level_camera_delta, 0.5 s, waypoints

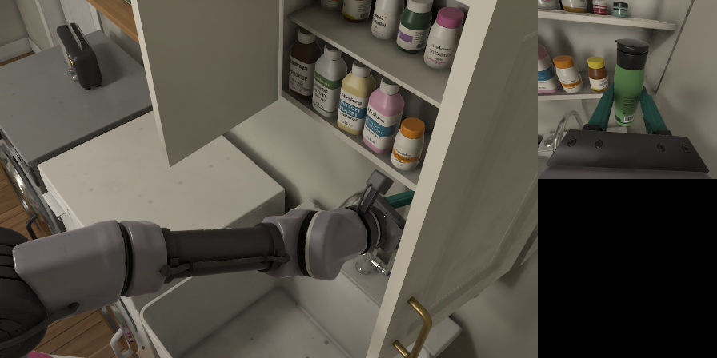R 260 627 540, 83 25 49, 51 0 -86, 40. Camera 1204, 0 72 69, 100 0 0

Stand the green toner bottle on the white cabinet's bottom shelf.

R588508539500503500460
